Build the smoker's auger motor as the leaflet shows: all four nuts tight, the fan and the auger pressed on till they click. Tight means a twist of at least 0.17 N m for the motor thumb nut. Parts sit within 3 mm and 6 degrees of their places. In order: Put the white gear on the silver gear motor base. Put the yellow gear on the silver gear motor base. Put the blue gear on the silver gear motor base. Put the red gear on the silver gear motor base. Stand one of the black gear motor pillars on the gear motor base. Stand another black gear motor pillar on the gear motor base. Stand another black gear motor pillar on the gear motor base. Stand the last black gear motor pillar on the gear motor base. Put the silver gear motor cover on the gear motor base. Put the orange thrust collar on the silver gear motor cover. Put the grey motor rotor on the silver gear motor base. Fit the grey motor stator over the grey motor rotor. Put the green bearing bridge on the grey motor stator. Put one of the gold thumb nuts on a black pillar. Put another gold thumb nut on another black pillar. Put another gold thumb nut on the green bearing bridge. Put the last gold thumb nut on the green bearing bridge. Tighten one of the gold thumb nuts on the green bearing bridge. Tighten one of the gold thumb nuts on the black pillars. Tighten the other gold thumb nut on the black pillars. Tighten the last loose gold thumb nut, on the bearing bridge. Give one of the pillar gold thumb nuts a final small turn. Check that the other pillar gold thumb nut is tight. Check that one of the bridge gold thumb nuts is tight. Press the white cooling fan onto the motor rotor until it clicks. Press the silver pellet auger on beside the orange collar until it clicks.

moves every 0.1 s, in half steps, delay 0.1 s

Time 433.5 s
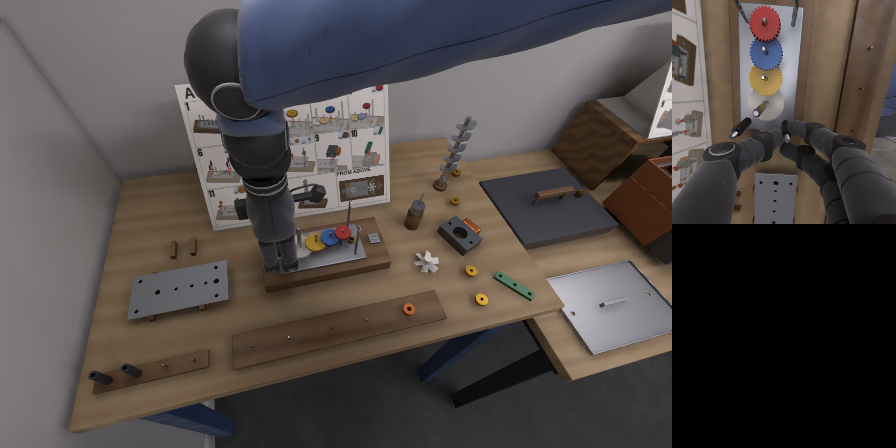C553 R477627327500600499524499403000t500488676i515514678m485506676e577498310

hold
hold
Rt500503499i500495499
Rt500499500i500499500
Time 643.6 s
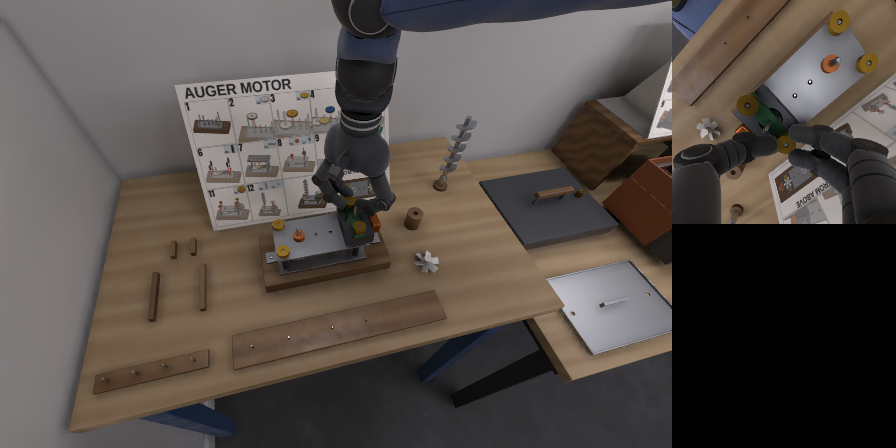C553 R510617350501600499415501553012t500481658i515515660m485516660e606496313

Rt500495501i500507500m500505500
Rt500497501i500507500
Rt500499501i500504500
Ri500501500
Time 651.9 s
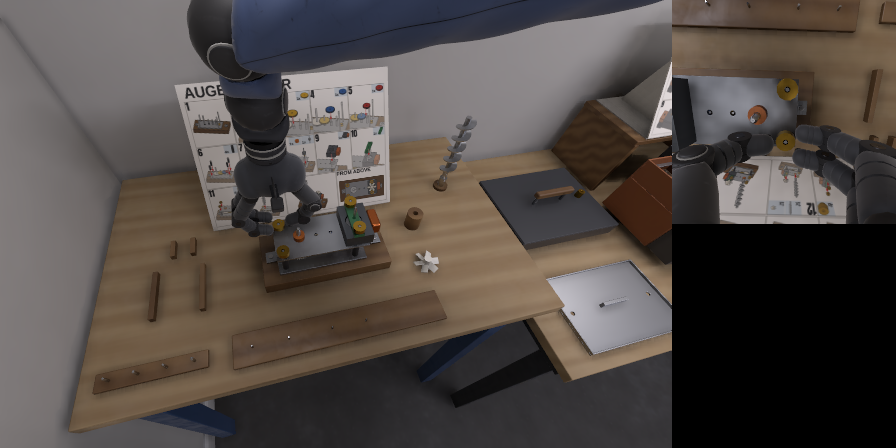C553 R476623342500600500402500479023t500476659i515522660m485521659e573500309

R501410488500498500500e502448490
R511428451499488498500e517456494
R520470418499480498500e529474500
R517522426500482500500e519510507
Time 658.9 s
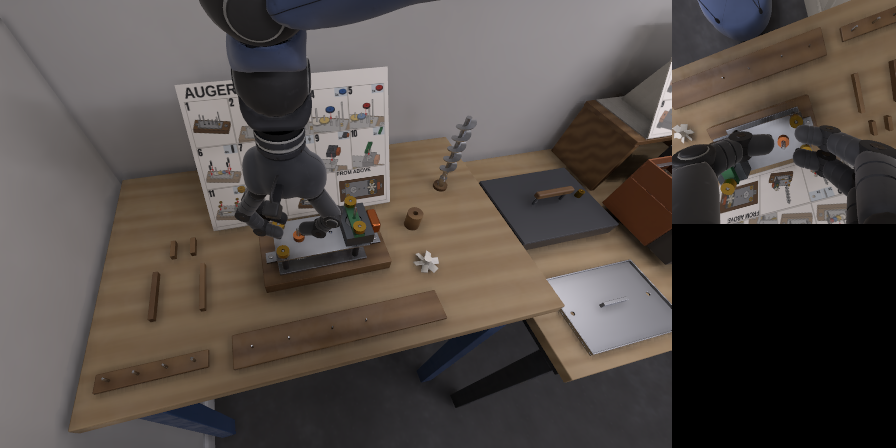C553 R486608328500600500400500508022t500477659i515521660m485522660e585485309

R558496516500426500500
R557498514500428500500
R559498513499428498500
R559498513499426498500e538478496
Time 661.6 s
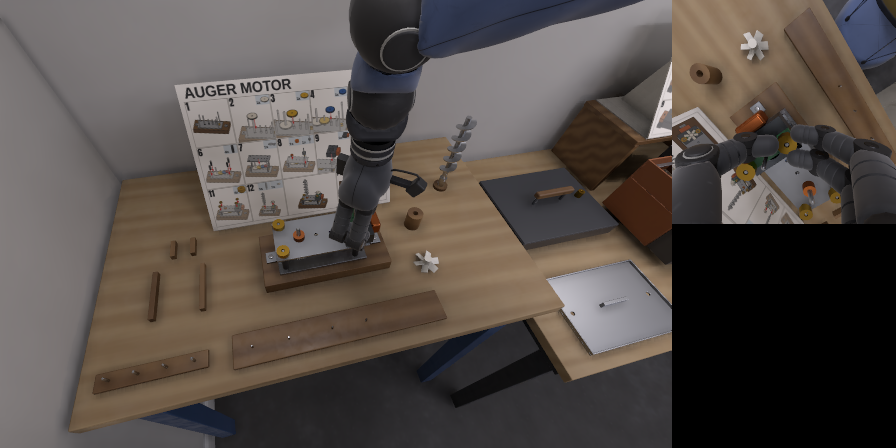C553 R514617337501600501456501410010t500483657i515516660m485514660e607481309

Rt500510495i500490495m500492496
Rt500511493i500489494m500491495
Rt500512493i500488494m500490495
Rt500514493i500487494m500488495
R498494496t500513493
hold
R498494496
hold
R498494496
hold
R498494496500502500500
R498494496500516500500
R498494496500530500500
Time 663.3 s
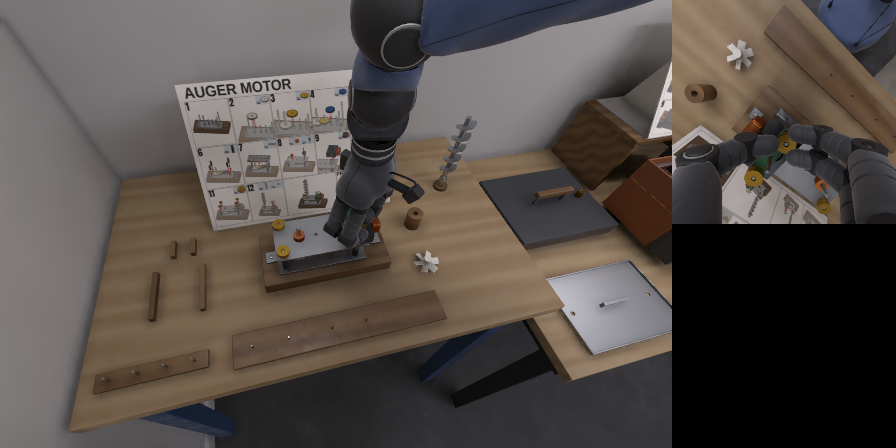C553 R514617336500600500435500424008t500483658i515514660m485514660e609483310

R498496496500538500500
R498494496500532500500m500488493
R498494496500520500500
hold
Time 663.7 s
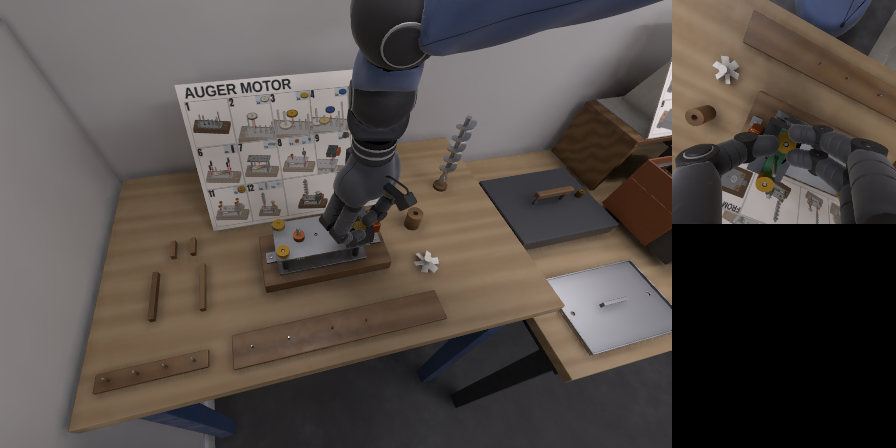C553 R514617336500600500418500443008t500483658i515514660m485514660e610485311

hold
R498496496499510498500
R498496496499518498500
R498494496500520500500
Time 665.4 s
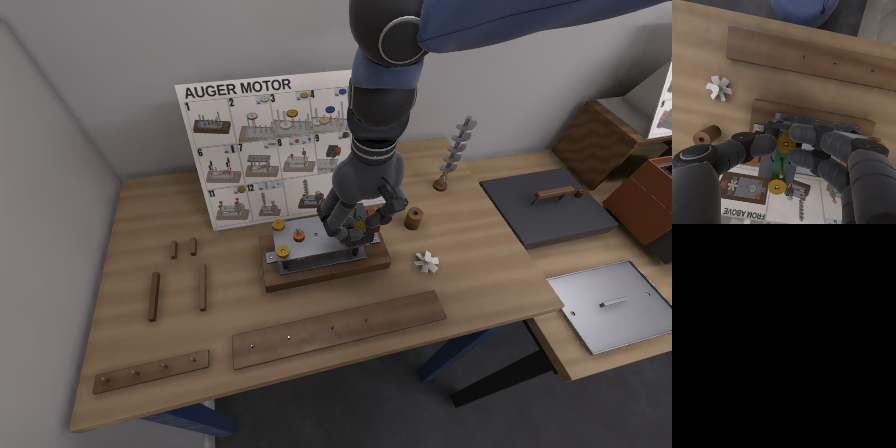C553 R514616336501600500407501465014t500480658i515516661m485517661e611488311

R551466492500506500500t500497500i500506499e552482494
R600498488500510500500i500504500m500503500e592504495
R624532492500514500500i500501500e610528496
R619556501500516500500t500500501e599540497
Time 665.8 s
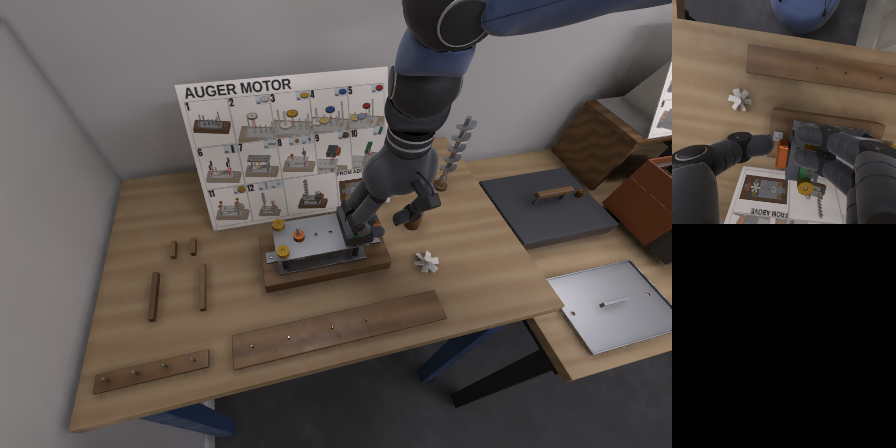C553 R528613334501600500405501470023t500477658i515522660m485522660e623484310

R604574508499516498500e582548498
R590580510499516498500e567552498
R562568507500510500500e546546499
R537546505500506500500
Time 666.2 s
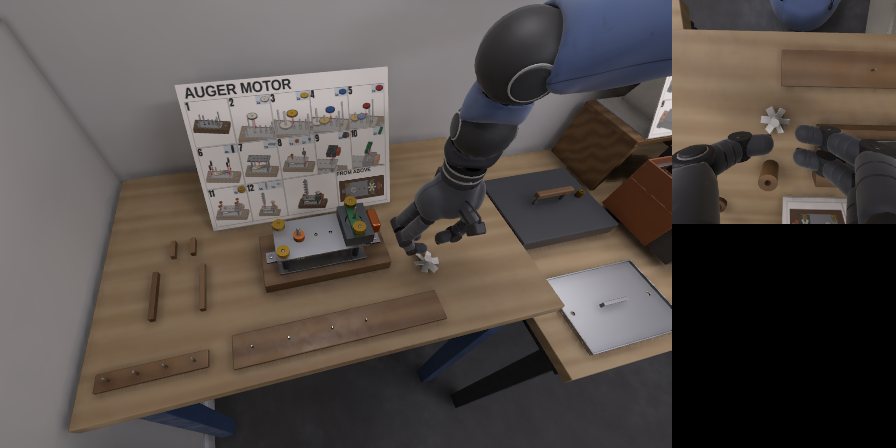C553 R550629336501600500402501481023t500476659i515522660m485522660e641493309

R515522500
hold
hold
R499516498
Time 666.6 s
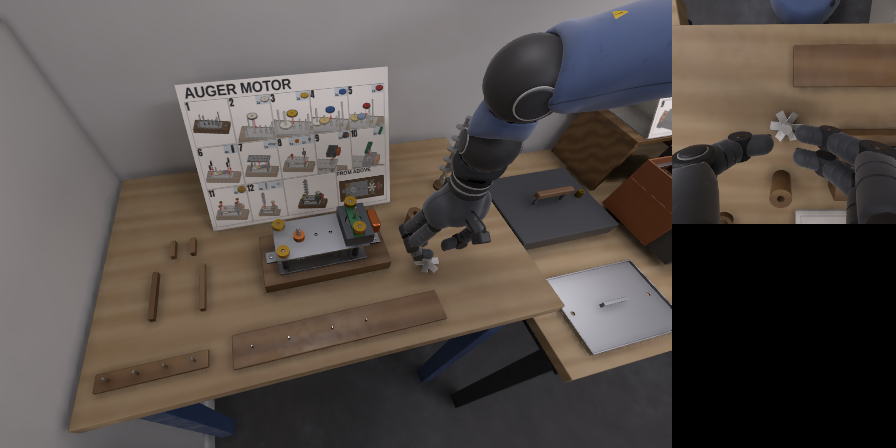C553 R554634337501600499402501483023t500476659i515522660m485522660e645497309

R501534497t500503499i500498500m500497499
R500540496t500502500m500498500
R498534496t500504498i500497499m500497499
R498522496t500499500i500499500m500499500
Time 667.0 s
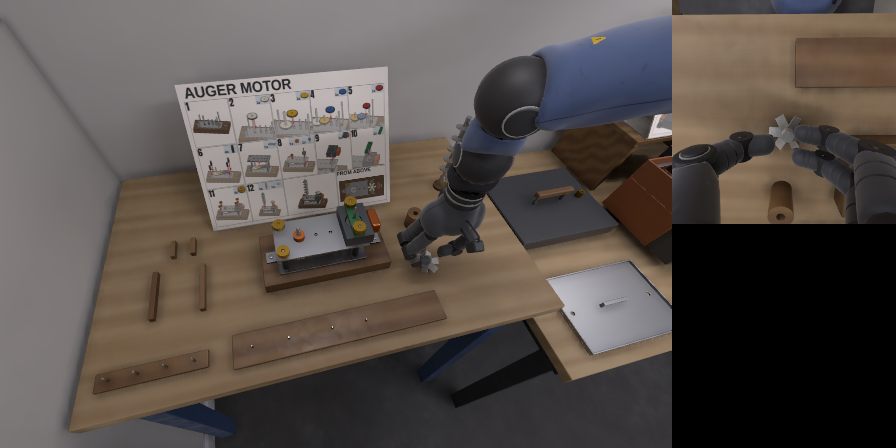C553 R554641337501600499402501482019t500478658i515520660m485520660e644501310

R501510497t500502499i500498499m500497499
Rt500499501i500500501m500500501
hold
Rm500501501
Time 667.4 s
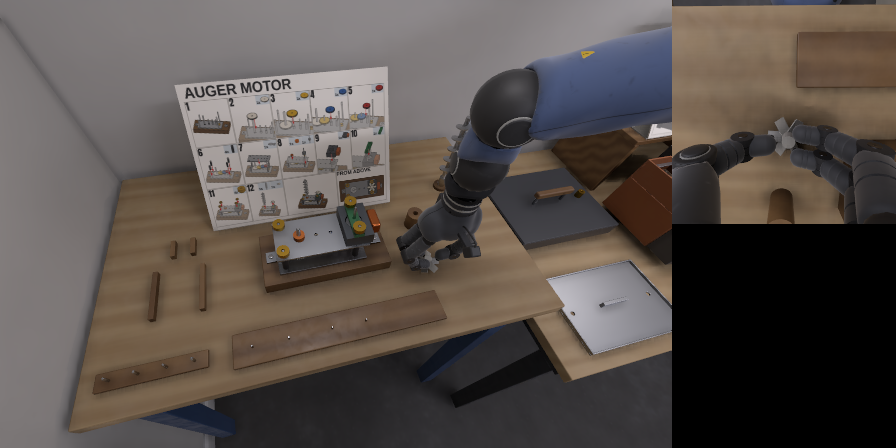C553 R554644337501600500402501483017t500479658i515519660m485519660e644503310

Rm500501500
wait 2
R498500496
R498504496
R499506498
R501504497e496504502
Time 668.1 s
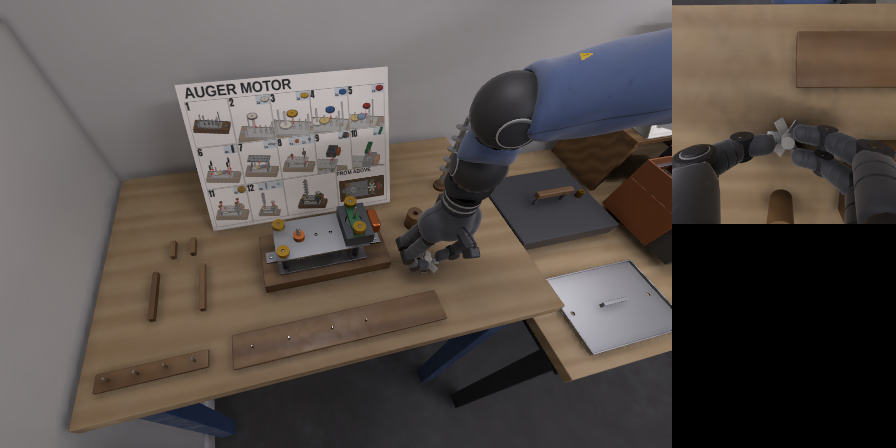C553 R554644337501600500402501482018t500479659i515519660m485520660e644504310

Re498502501
R499496498
R499496498
hold
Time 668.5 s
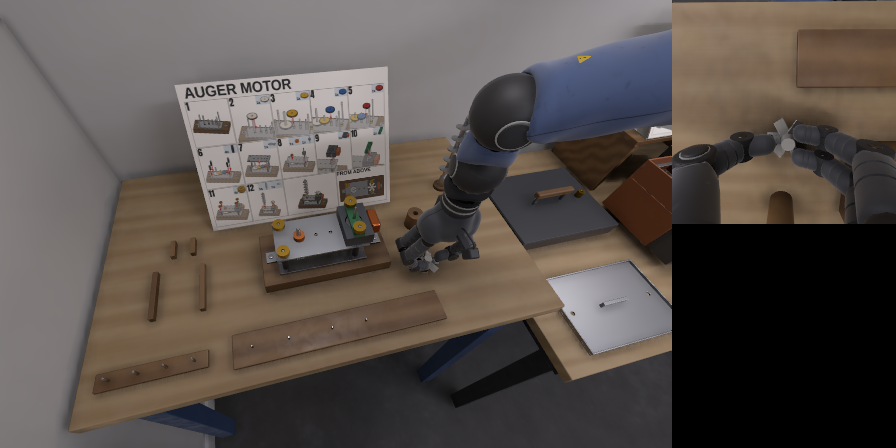C553 R554645337501600500402501482018t500479658i515519660m485520660e643504310

hold
hold
hold
hold
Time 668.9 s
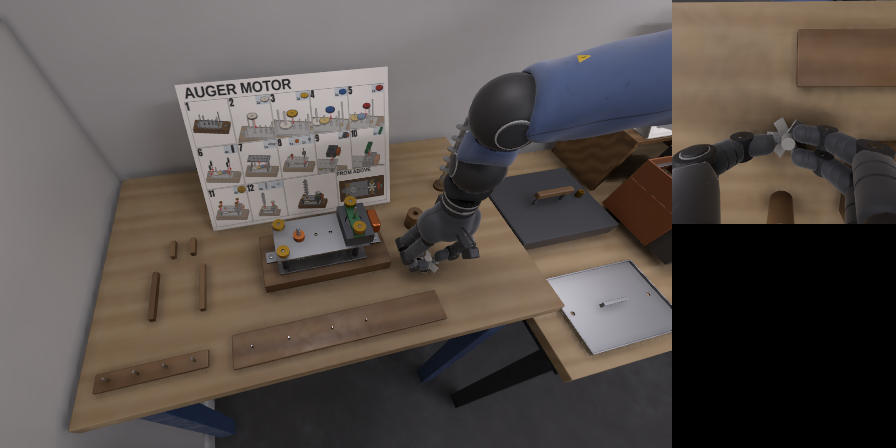C553 R554645337501600500402501482018t500479659i515519660m485520660e643504310

Rt500505500i500495500m500495500
hold
Rt500505500i500494500m500495500
Rt500504500i500494500m500495500
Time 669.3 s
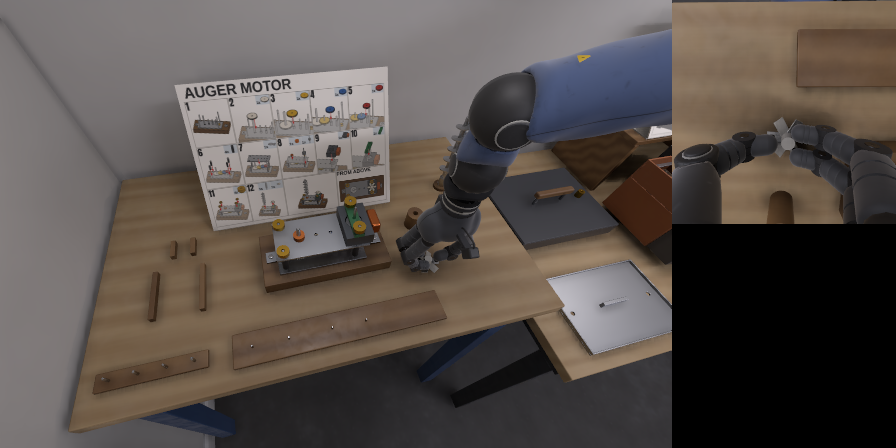C553 R554645337501600500402501482012t500482659i515516661m485517660e643504310

Rt500503500i500494500m500495500
Rt500498500i500499499m500495500
Rm500495500
Rt500501499i500498498m500500499
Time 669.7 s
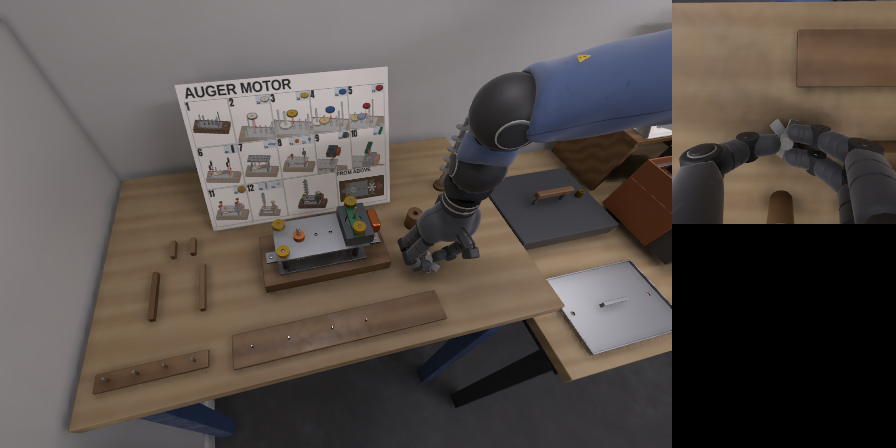C553 R554645337501600500402501483005t500484659i515512661m485511660e643504310

Rt500505498i500496499m500499499
Rt500506497i500495498m500499498
Rt500505498
R500494496i500495498m500498499
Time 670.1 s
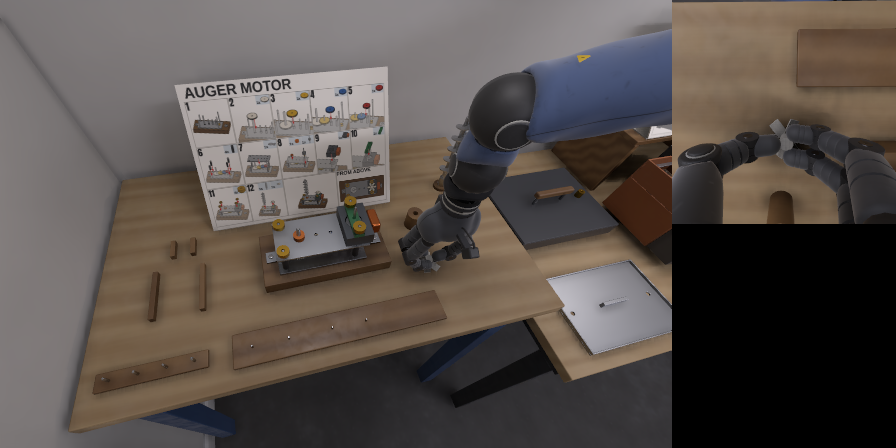C553 R554645337501600500402501483003t500485658i515512660m485510660e643504310

R498484496
R494468496
R479446498
R458420499500498500500
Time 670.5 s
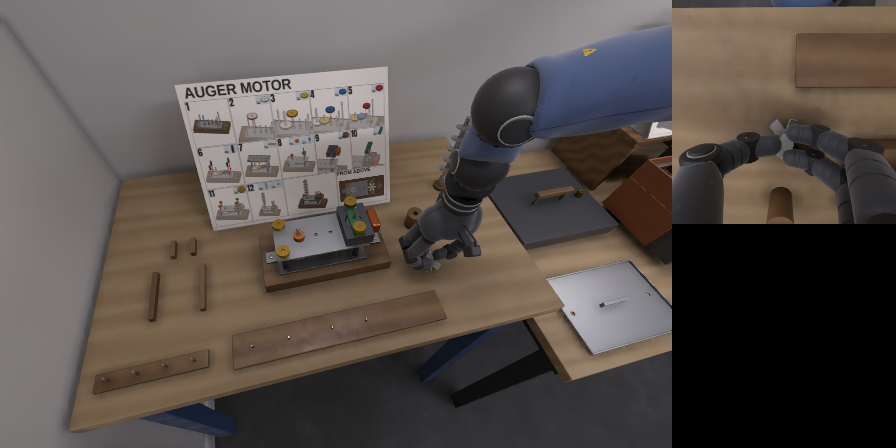C553 R554642337501600500402501483002t500486658i515511660m485509659e644502310

R437404502501496502500
R426400505501496502500e452452500
R419404506498496501500t500504498i500495498m500498499e439452501
R412408509498496501500e433458502
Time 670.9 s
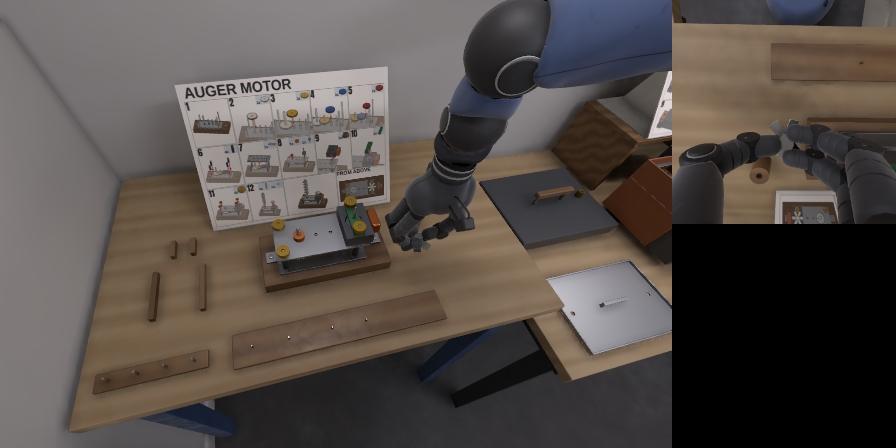C553 R542624338499600500402499480002t500486658i515511660m485509659e638493310

R408418515499496503500e427466503
R403432518499496503500e413472502
R412454518
R435484512500498500500
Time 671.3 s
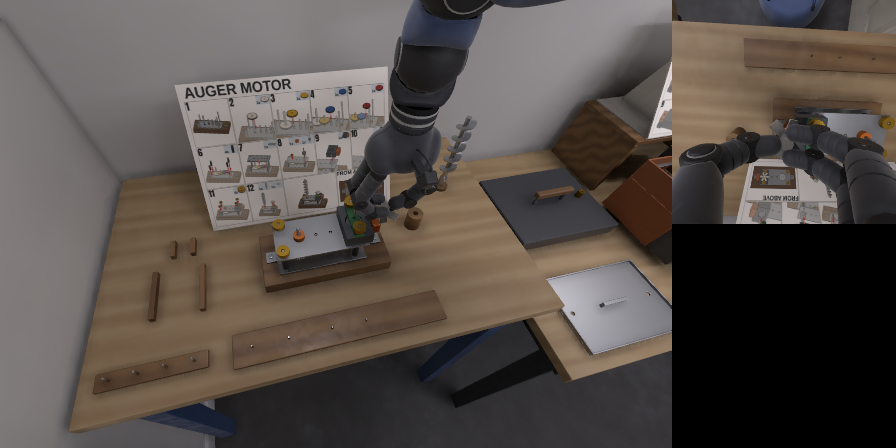C553 R522606341498600499403498478002t500486658i515511660m485509659e622484310

R466504507
R487504501
hold
hold
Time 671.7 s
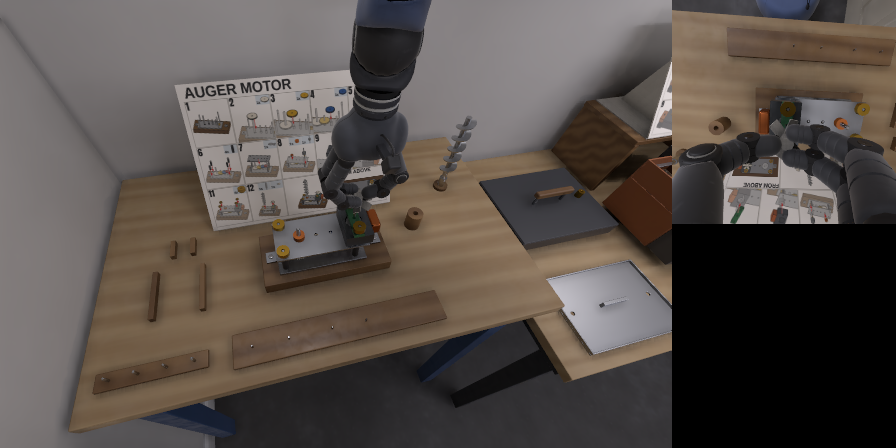C553 R513605344498600498403498477002t500486658i515511660m485509659e613484310

hold
hold
R498498496
R498500496
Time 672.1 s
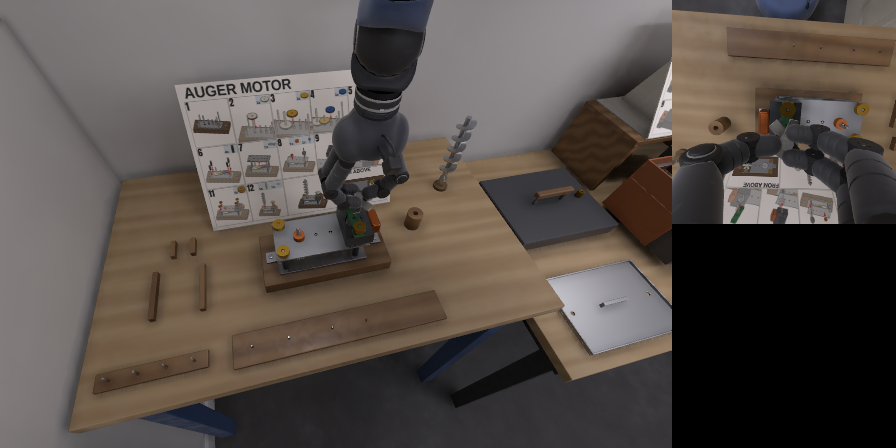C553 R513605344498600499403497477002t500486658i515511660m485509659e613484310

hold
hold
hold
R498498496501500502500
R498502496503500503500
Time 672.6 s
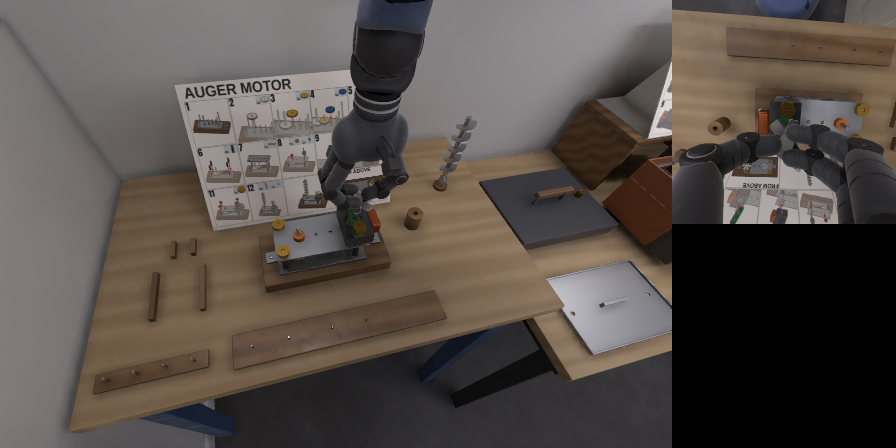C553 R513606344498600499403497477002t500486658i515511660m485509659e613484310

R498506496
R498506496
R497508497
R498508496
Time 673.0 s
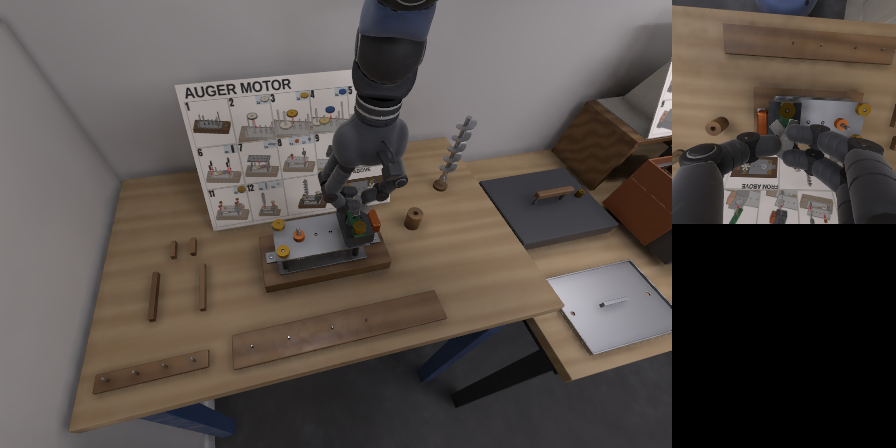C553 R513607344497600500403497477002t500486658i515511660m485509659e614485311

R498508496
R499506498
R499508498
R499508498
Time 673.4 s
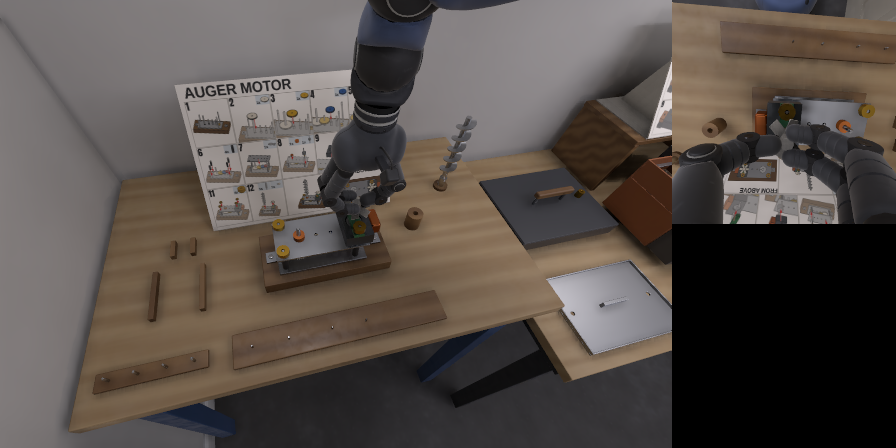C553 R512610344497600500403497477002t500486658i515511660m485509659e613487311

R500506496
R498496496
R499496498
Ri500495498
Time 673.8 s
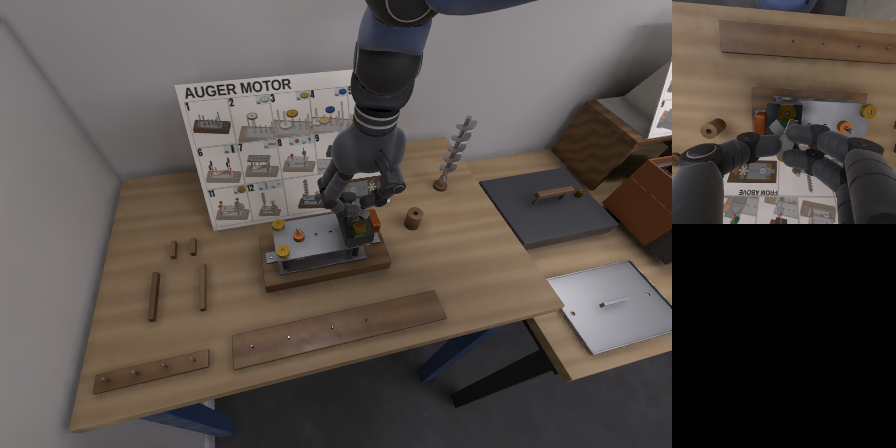C553 R512610343496600500403497477002t500486658i515511660m485509659e613487311

Rt500505498m500497499
hold
hold
R501504497t500503498m500498499
R499508498
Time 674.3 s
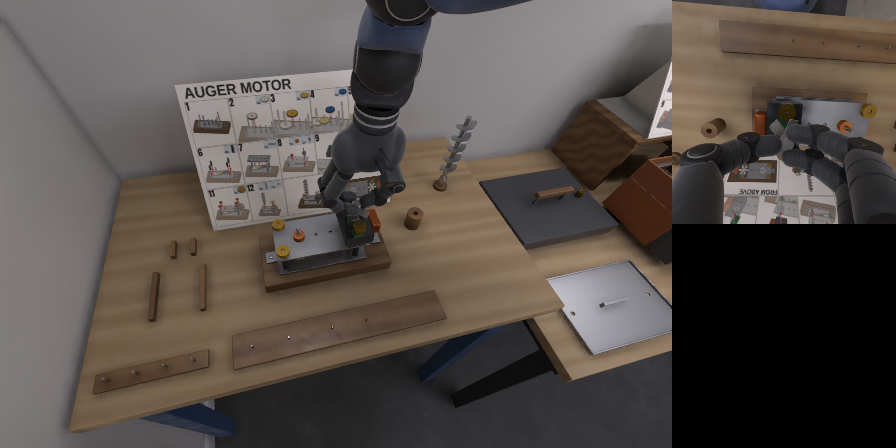C553 R512610344496600500403497477001t500486658i515511660m485509659e613487311

R499512498t500504498
R501516497
R500516496t500505499i500495499m500498499
R500516496t500505499
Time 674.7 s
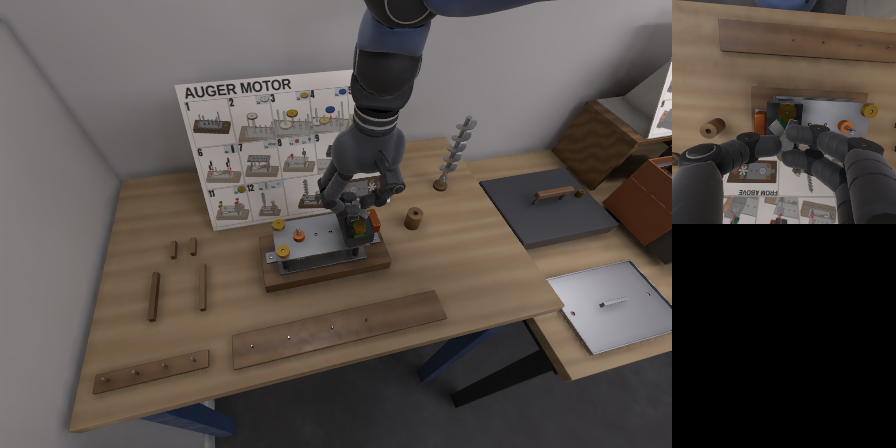C553 R512611344496600500403496477001t500486657i515510659m485508658e613488311

hold
hold
R501506497
R500496496
R500492496
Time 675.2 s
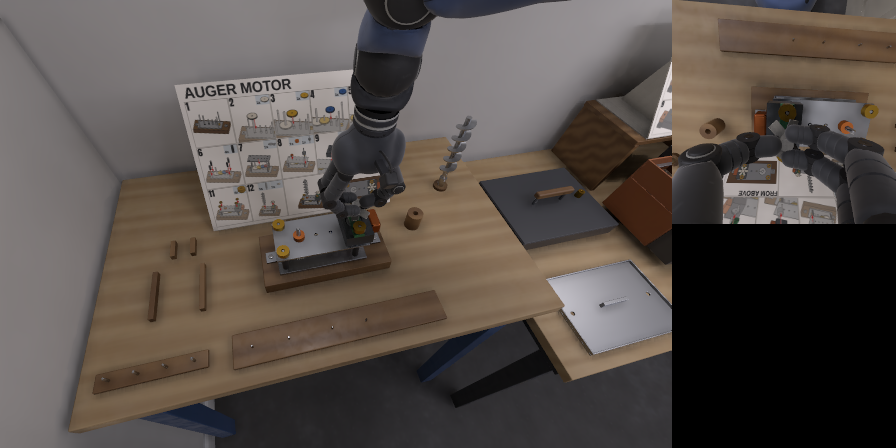C553 R512611344496600500403496477001t500486657i515510659m485508658e613488311

R500488496
R498488496i500494498
R498490496
Rt500503498i500495498m500499499
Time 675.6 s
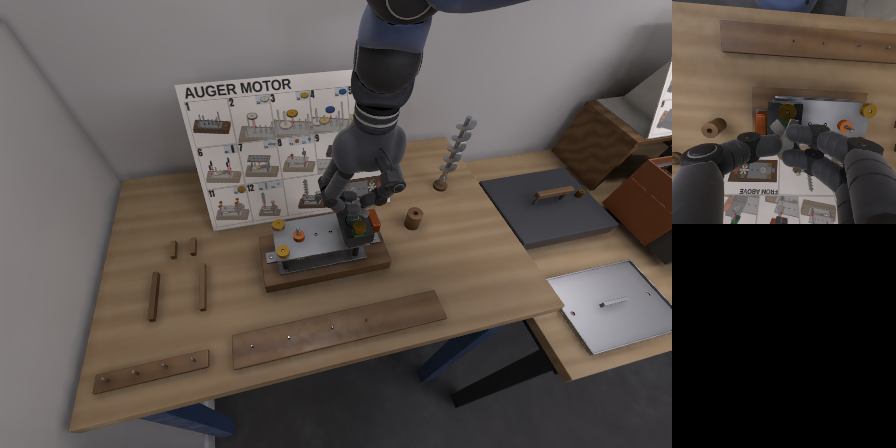C553 R512610344497600500403497477001t500486658i515511660m485509659e614488311

Rt500504498m500498499
hold
Rt500505497i500494497m500497498
hold
R498500496t500499498i500501498m500504499
R498502496t500488501i500512500m500516501
Rt500480502i500521500m500522501
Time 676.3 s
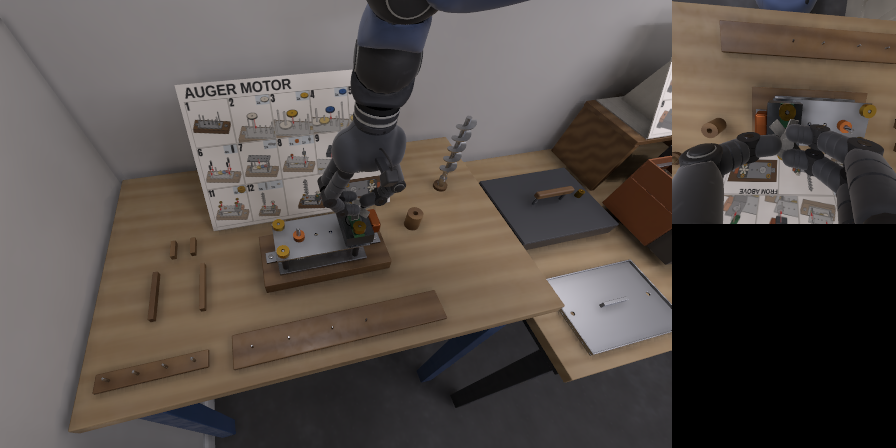C553 R512610344497600500403497477003t500485658i515512660m485510659e614488311

R501496497t500481502i500520500m500519501
R504476500t500488501m500513500
R514456507504500500500e519478494
R549458530512500503500i500502500e555478490
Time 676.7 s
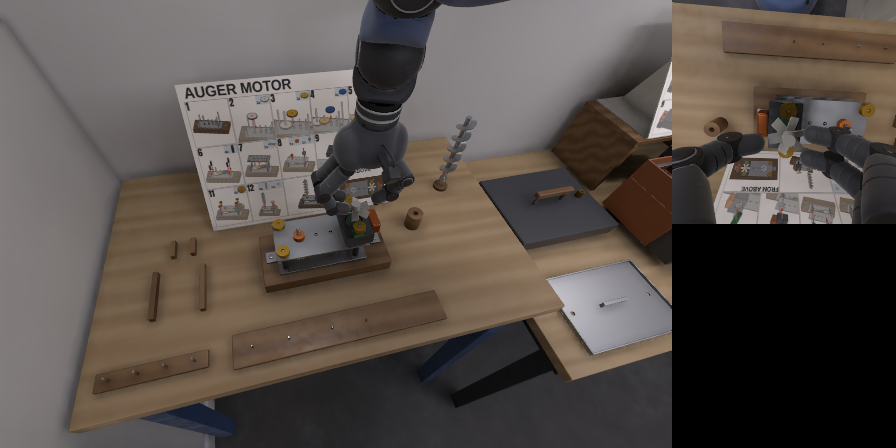C553 R513607344496600500403496477044t500465660i515532660m485532660e614487311

R587474551520500506500e598490488
R608490563526502510500t500501499e625506485
R611496566532502512500e631514480
R607504566536502512500e633524475
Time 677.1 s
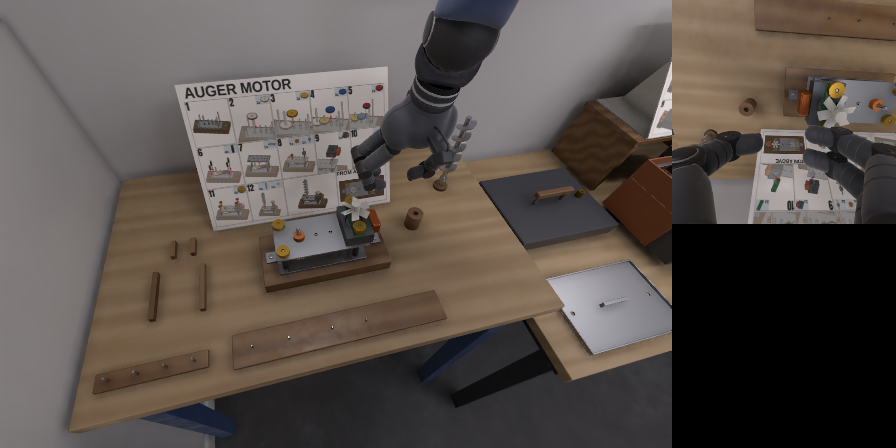C553 R532603356491598517403495477046t500465659i515533660m485534660e633483308

R605506567538502511500e633532468
R606510564538502511500e635544463
R606516564536502512500e632552458
R604524565534502511500e621558456
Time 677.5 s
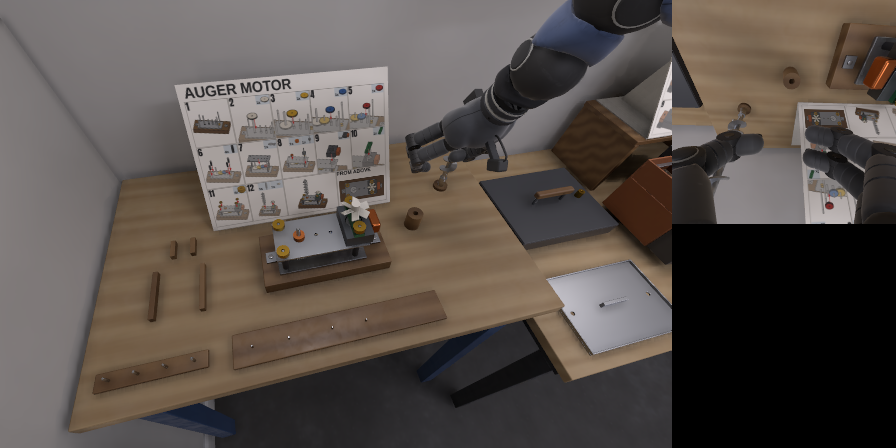C553 R555605371484589542403493476046t500465659i515533660m485534660e662489301

R598532561529502511500e604566459
R570534543521500508500e578566469
R539532524513500505500e552560479
R515518509e525542491
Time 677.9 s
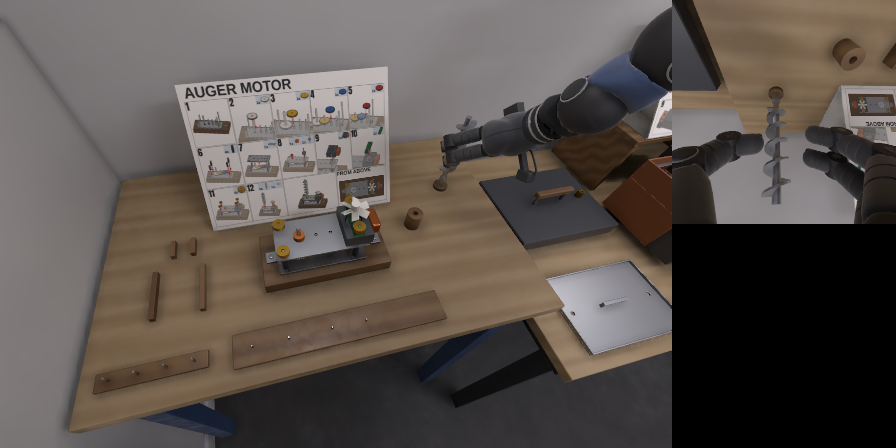C553 R573612383479580556403492476046t500465659i515533660m485534660e683501293

R503504501
R497496497
R498498496502500499500
hold
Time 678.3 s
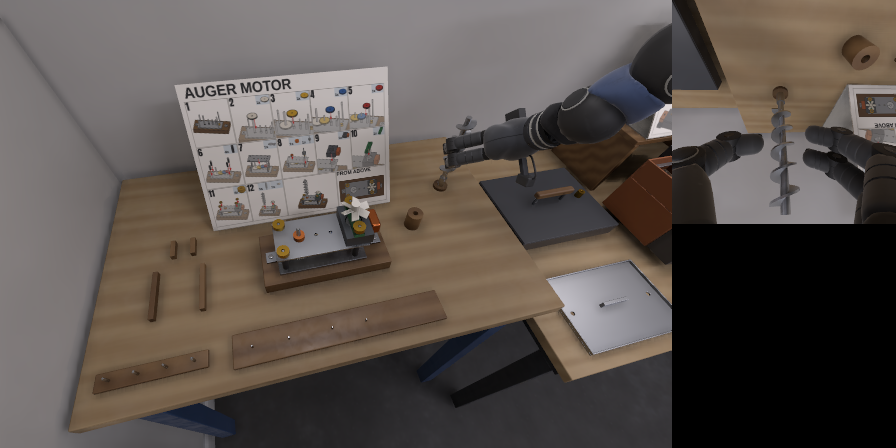C553 R575614384479579558403492476046t500465659i515533660m485534660e686505291

hold
R494506516
R490514535
R485518544
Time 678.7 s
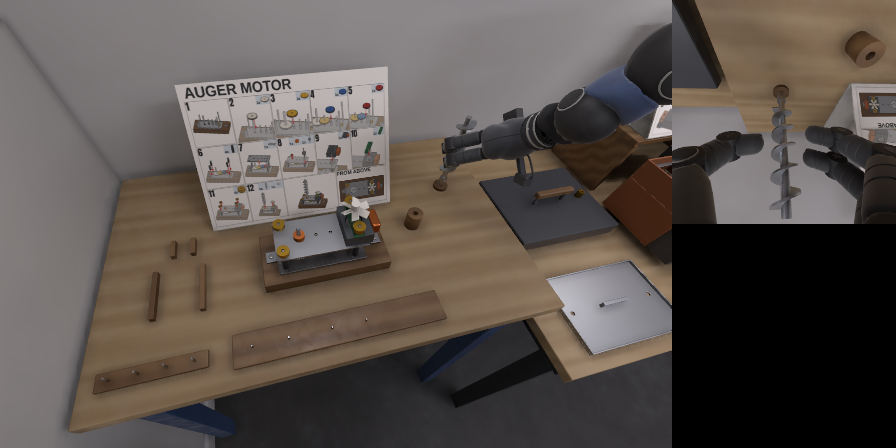C553 R574615387479579558403492476046t500465659i515533660m485534660e685506292

R486514542
R491510528
R496500515
R499496503
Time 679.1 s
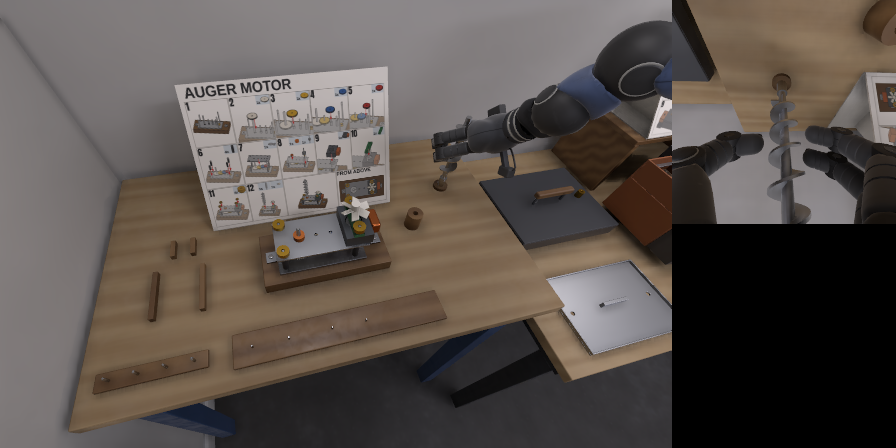C553 R572619395479579558403492476046t500465659i515533660m485534660e679508296

hold
hold
hold
Rt500503500i500495500m500495500
hold
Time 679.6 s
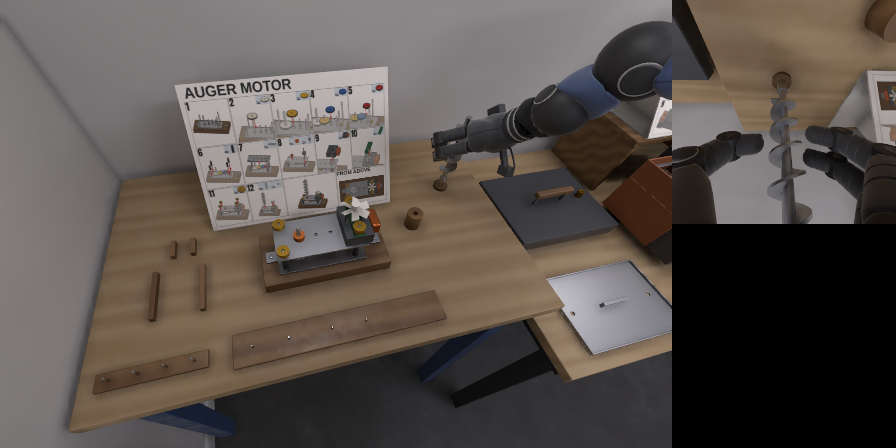C553 R572619395479578558403492476046t500465659i515533660m485534660e679508296

Rt500504500i500495500
Rt500505500i500495500m500495500
Rt500505500i500495500m500495500
Rt500504500i500495500
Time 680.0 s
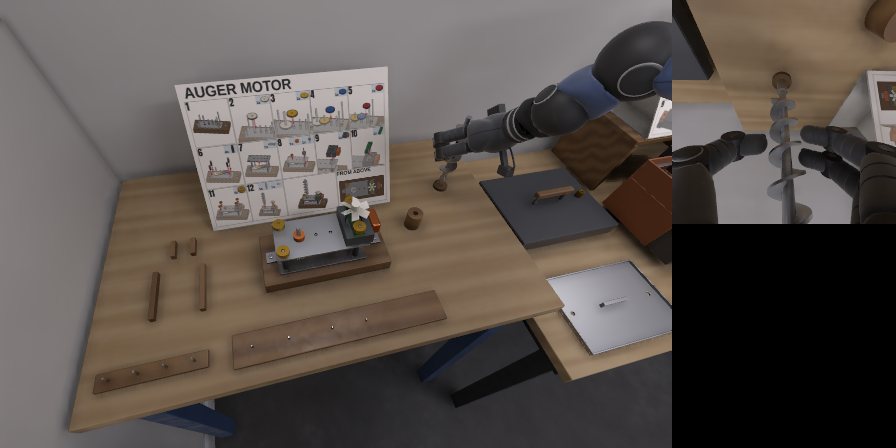C553 R572619395479578558403492476034t500470659i515527660m485528660e679508296

Rt500503500i500495500m500495500
Rt500503500i500495500m500495500
Rt500503499i500495500
Rt500504499i500495500m500495500
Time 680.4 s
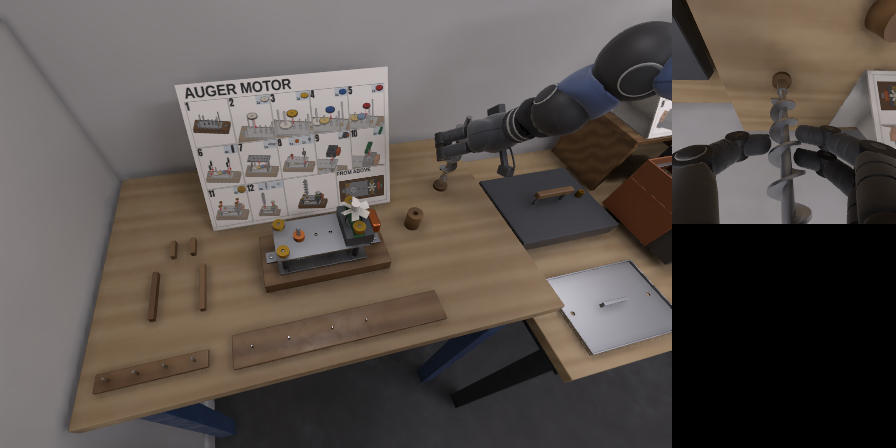C553 R572619395479578558403492476025t500474659i515521660m485522660e679508296

Rt500504500i500495500m500495500
Rt500504500i500495500
Rt500504500i500495500m500495500
Rt500504500i500495500m500495500
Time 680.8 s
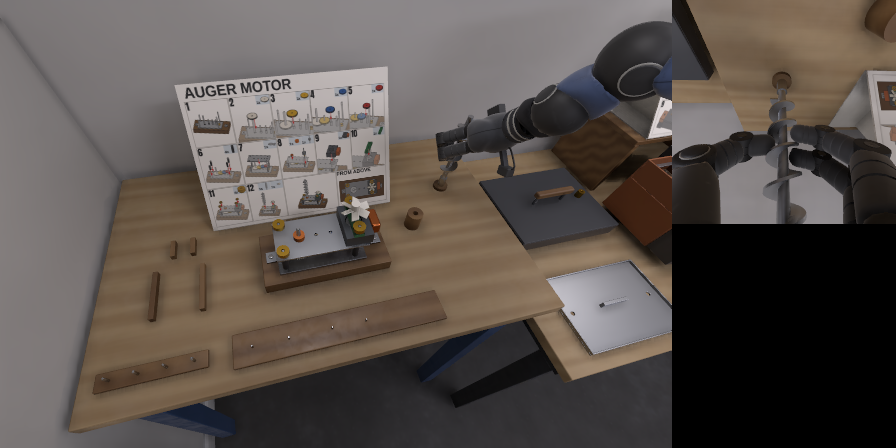C553 R572619395479578558403492476015t500479659i515516660m485517660e679508296

Rt500504500i500495500
Rt500504500i500495500m500495500
Rt500505500i500495500m500495500
Rt500499500i500499500m500499500
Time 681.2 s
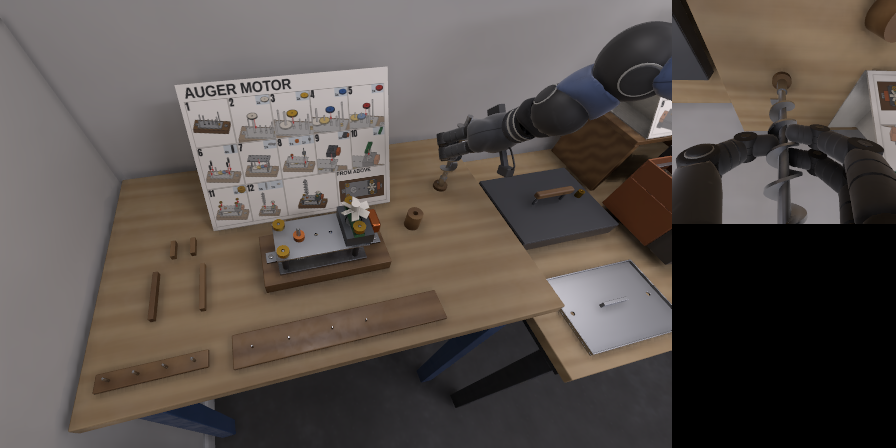C553 R572619395479578558403492476006t500483659i515511661m485512660e679508296

Rt500502498i500498498m500499499
R499498498t500505496i500496496m500497497
Rt500508495i500494496m500495497
Rt500507496
R498494496t500507497i500493497
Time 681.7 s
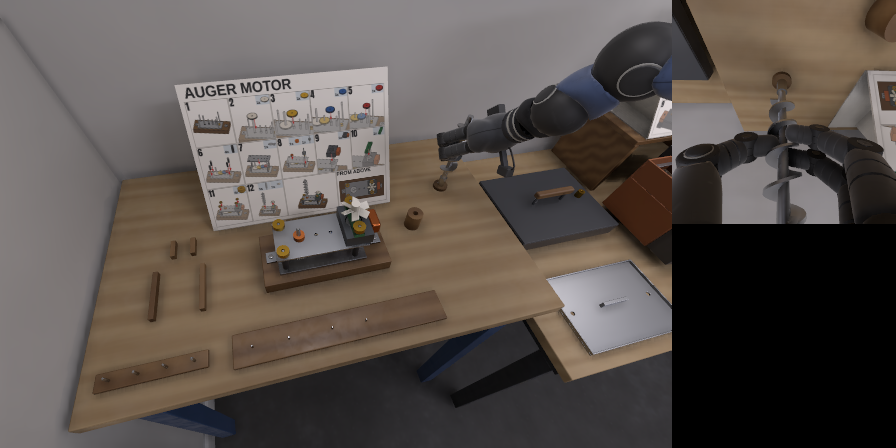C553 R572619396479578558403492476005t500483658i515511660m485511659e679508296

R498492496
R499480498e496492502
R499462498e501484497
R483440486e496480500
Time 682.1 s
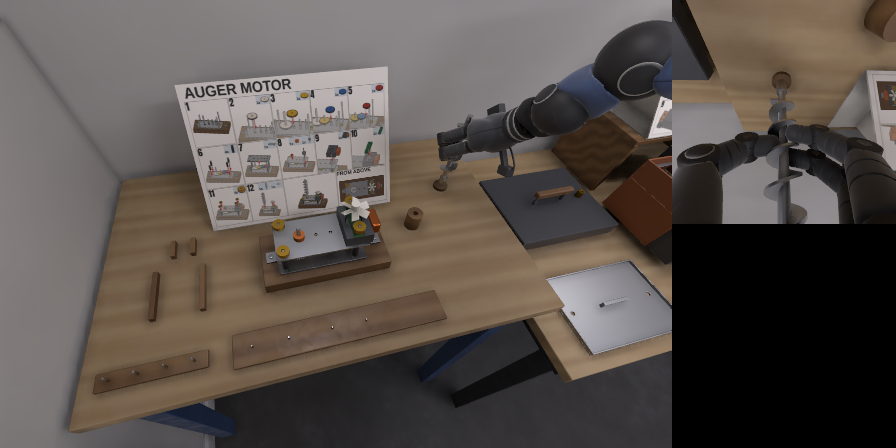C553 R572618396479579558403492476004t500484658i515511660m485511660e679507296

R456420465e483472506
R427416450e465464514
R409422440e451456518
R402434435499498498500e440462523
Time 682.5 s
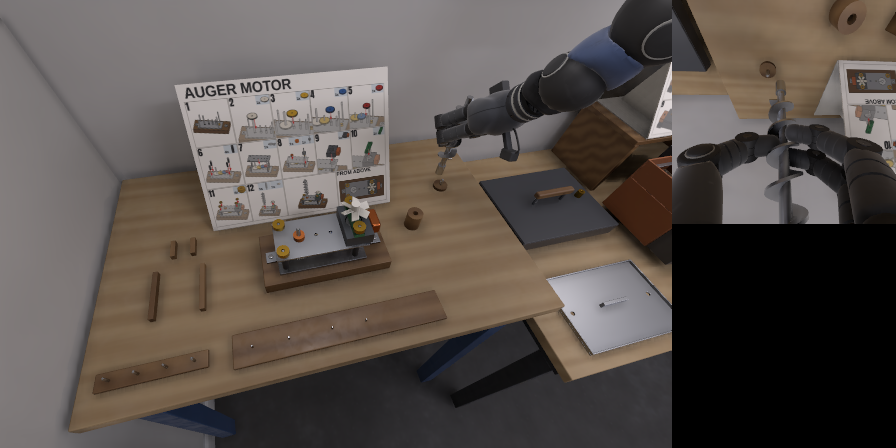C553 R564604390478578559403491476004t500484658i515510660m485511660e676500296

R401440431e434462523
R401446431e423458524
R397450428e419460524
R396452426497498499500e413462522
